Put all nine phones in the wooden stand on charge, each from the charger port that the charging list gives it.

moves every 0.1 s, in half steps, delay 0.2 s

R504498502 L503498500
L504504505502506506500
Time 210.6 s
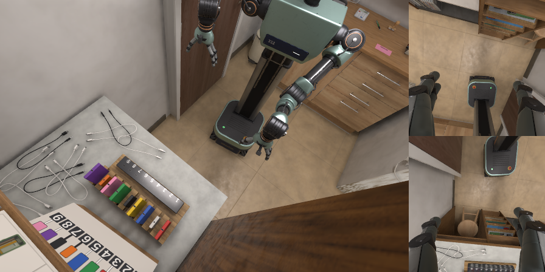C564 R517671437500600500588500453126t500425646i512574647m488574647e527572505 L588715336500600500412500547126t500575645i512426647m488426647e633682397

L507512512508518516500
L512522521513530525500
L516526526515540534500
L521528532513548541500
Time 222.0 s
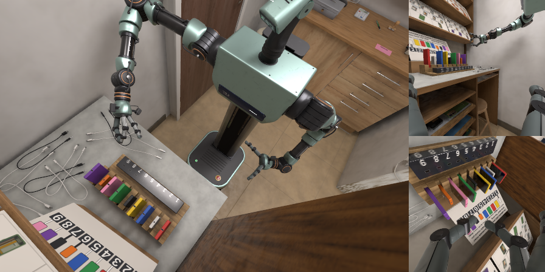C564 R439681326499539408573437473054t500491645i512603628m488521646e450629453 L585737331402480505504505600126t500596632i512397628m488397628e671684365

R457520523483532504500e524566522
R462520526487530503500e521556516
R469520526490526503500e521546516
R475518523493524504500
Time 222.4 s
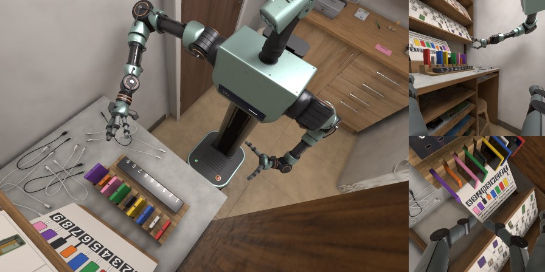C564 R427685330475522406568434467054t500491645i512603628m488521646e455646459 L585737331402480505504505600126t500596632i512397628m488397628e670684365

R481514521496518501500
R487510516497512500500
R494506508498508501500
hold
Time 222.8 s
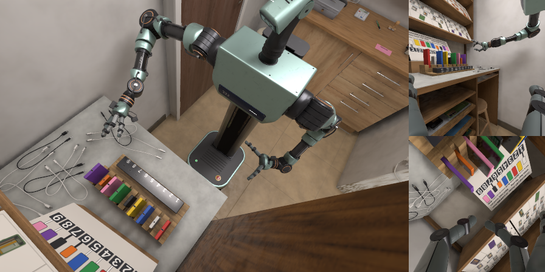C564 R421689335459516410562433460054t500491645i512603628m488521646e459654461 L585737331402480505504505600126t500596632i512397628m488397628e671684365

hold
hold
hold
hold
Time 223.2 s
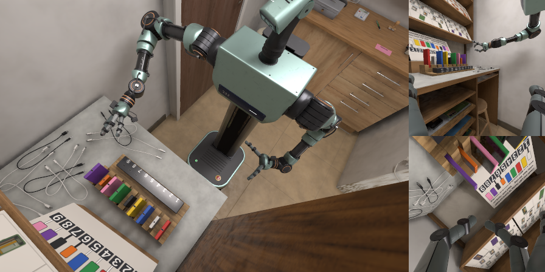C564 R420690336456515412561433458054t500491645i512603628m488521646e460657462 L585737331402480505504505600126t500596632i512397628m488397628e671684365

R494506508493508488500
R486514517485518476500
R482520525478526464500
R477524529470532457500
R477526532464536454500
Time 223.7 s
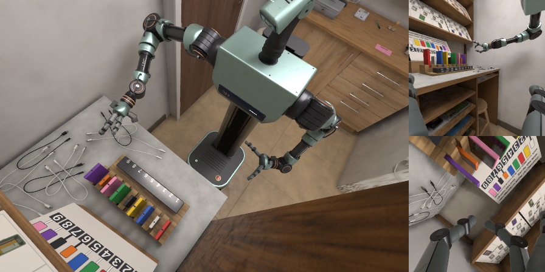C564 R418692338452514414552426458054t500491645i512603628m488521646e462660463 L585737331402480505504505600126t500596632i512397628m488397628e670684365

R477526532463538453500
R479526531463538455500
R479526531463538458500
R478526534460540458500
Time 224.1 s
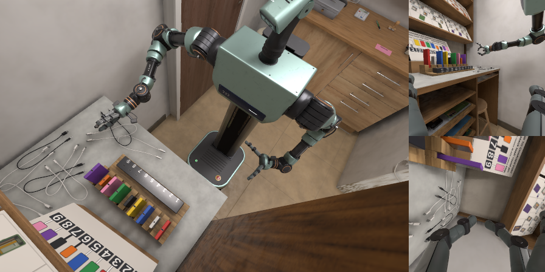C564 R412698346433513427509404475054t500491645i512603628m488521646e471672464 L585737331402480505504505600126t500596632i512397628m488397628e671684365

R479526531458540459500
R479530531460542461500
R479530531459544464500
R480532529459546466500
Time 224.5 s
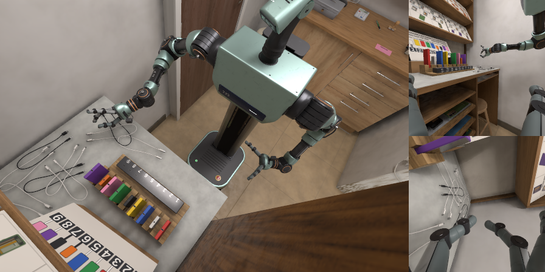C564 R407704352420516442478402503054t500491645i512603628m488521646e480685461 L585737331402480505504505600126t500596632i512397628m488397628e671684365

R479534531459548466500
R479536531460550468500
R478538534463552471500
R478538534465554474500
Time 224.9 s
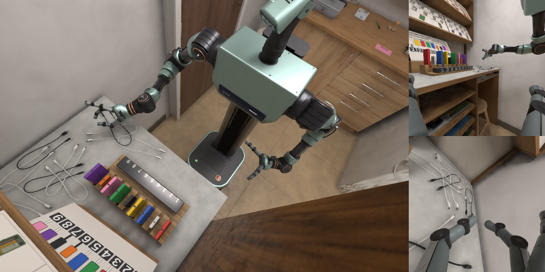C564 R402711360409525466462418543054t500491645i512603628m488521646e488696452 L585737331402480505504505600126t500596632i512397628m488397628e671684365

R480538535468558474500
R483538535471560477500
R485538536473562481500
R489534537479564484500
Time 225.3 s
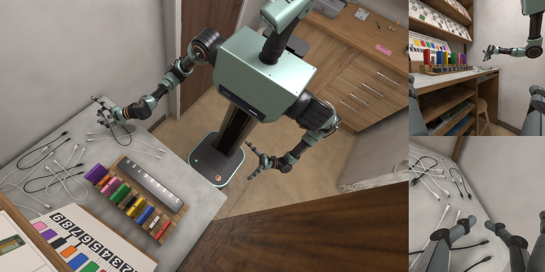C564 R397721369409541500475445580054t500491645i512603628m488521646e491704439 L585737331402480505504505600126t500596632i512397628m488397628e671684365

R494530536481566487500
R500530534484566490500
R501530533488562492500
R499530527493546495500
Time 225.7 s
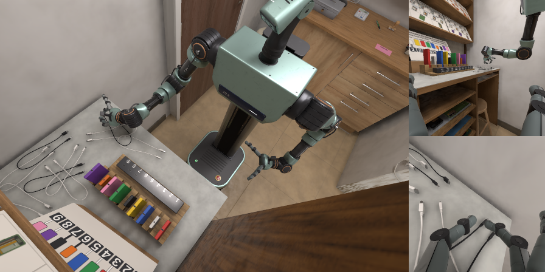C564 R395729378422553534513461591054t500491645i512603628m488521646e488708424 L585737331402480505504505600126t500596632i512397628m488397628e671684365

R498530520497528497500
R500520513499512498500
hold
R500498503
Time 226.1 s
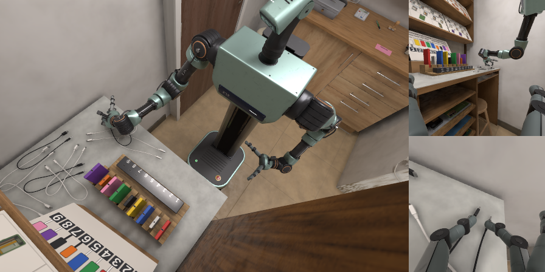C564 R396736383437557552538464585054t500491645i512603628m488521646e484707413 L585737331402480505504505600126t500596632i512397628m488397628e671684365

R498496501500500500500
R500498500t500497500m500498500
hold
hold
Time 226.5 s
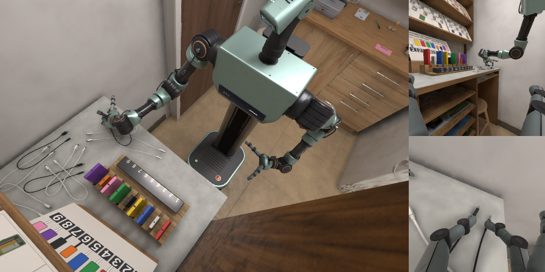C564 R395736384437557553539464585054t500491645i512603628m488521646e484707413 L585737331402480505504505600126t500596632i512397628m488397628e670684365

hold
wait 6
R488502510
R474506519500500497500
R470510520
